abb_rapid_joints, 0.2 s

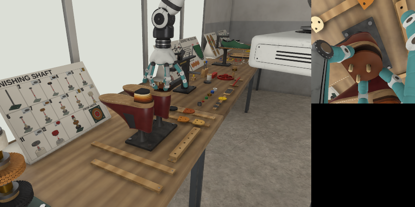R joints -21 38 110 -1 31 -97, 525 183 202, 2 0 -100, -49 87 -1, 54, tips 0 -36 146, 89 -29 145, 22 28 147, -19 27 146, -90 -29 145. Torso joints 836. Camera -109 771 464, 70 -61 -37, -66 -75 -1
MoveAbsJ [-21.5,37.8,110.3,-0.6,30.8,-97.0], vmax, fine, tool0;
g_MoveTo 53.7;
Set_thumb [0.0,-35.9,146.4];
Set_index [88.8,-28.8,144.9];
Set_middle [21.8,28.3,146.9];
Set_ring [-19.2,26.6,146.2];
Set_little [-89.7,-28.9,145.3];
Set_torso [835.6];

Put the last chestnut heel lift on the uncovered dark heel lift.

MoveAbsJ [-21.5,39.0,110.2,-0.6,29.8,-97.0], vmax, fine, tool0;
g_MoveTo 38.5;
Set_thumb [0.0,-26.2,143.1];
Set_index [89.6,-28.7,145.0];
Set_middle [19.3,19.4,144.4];
Set_ring [-17.9,22.3,144.8];
Set_little [-89.5,-28.7,145.4];
